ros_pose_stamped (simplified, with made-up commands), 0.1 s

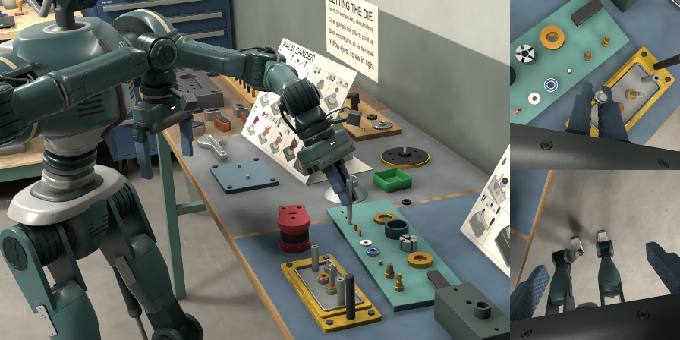R 392 -139 263, 0 0 -100, 0 -100 0, 110. L 674 42 168, 50 -4 -87, -10 -99 -1, 9. Base. Camera 1336 -1215 832, -53 76 -39, 83 55 -6
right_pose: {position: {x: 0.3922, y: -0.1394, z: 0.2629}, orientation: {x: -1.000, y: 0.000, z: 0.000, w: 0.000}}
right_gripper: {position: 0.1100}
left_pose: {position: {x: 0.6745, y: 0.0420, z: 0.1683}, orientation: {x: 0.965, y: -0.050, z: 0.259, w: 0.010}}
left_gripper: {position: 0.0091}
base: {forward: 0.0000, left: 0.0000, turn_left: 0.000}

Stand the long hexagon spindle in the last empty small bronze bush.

left_pose: {position: {x: 0.6633, y: -0.0023, z: 0.1498}, orientation: {x: 0.963, y: -0.070, z: 0.259, w: 0.015}}
left_gripper: {position: 0.0000}
